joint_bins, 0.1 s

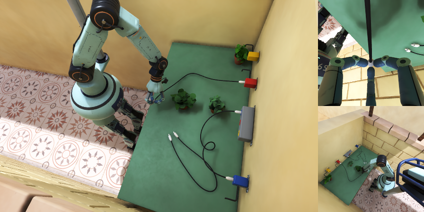R joints -18 30 126 -39 44 109, 331 1 97, -13 -48 -87, 58 -74 32, 14, tips 0 -16 132, 13 7 132, -12 7 132. Torso joints 314. Base. Camera 654 -472 1043, -26 42 -87, 95 28 -15

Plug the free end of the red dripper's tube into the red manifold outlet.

129 113 132 129 126 120 18 128 128 128 128 128 128 128 127 128 128 128 128 128
